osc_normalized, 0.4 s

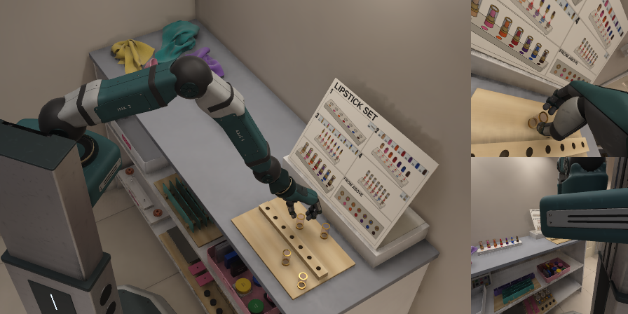R 297 -569 67, 0 0 -100, 36 -93 0, 26, tips 15 26 124, 23 67 125, 7 67 125. Base. Camera -798 -753 1401, 66 24 -71, 35 -94 1

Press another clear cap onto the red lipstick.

[0.001, -0.001, -0.061, 0.000, 0.000, 0.000, 0.47, 0.000, 0.000, 0.000, 0.000, 0.000, 0.000, 0.000, 0.000, 0.000, 0.000, 0.000, 0.000]
